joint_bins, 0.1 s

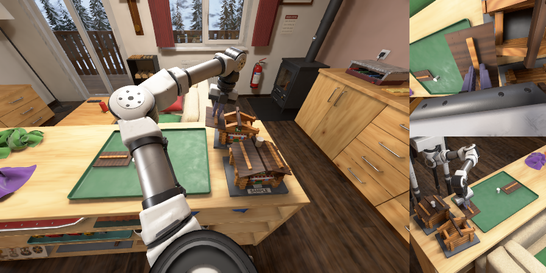R joints -34 114 86 84 74 106 -48, 776 -61 193, 0 22 -98, -5 -97 -22, 11. Torso joints 530. Base. Camera 254 -1 529, 74 -1 -67, -2 -100 0

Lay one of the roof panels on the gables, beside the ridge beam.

147 130 134 111 131 134 130 14 128 128 128 128
